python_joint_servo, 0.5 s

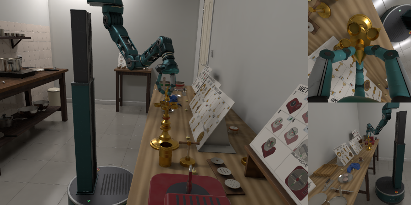R joints 55 40 83 -12 -85 -165, 378 -466 287, 0 0 -100, -29 96 0, 23, tips 0 -19 151, 17 10 151, -17 10 151. Torso joints 803. Base. Camera 194 -1569 535, 10 96 -26, 99 -10 4
arm.servo_j([0.960, 0.706, 1.455, -0.205, -1.487, -2.882])
arm.gripper.move(0.023)
arm.move_thumb(0.000, -0.019, 0.151)
arm.move_index(0.017, 0.010, 0.151)
arm.move_middle(-0.017, 0.010, 0.151)
torso.move(0.803)
base.move(0.000, 0.000, 0.000)

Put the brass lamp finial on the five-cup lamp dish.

arm.servo_j([0.959, 0.699, 1.454, -0.221, -1.482, -2.857])
arm.gripper.move(0.008)
arm.move_thumb(0.000, -0.011, 0.148)
arm.move_index(0.006, 0.001, 0.146)
arm.move_middle(-0.006, 0.005, 0.146)
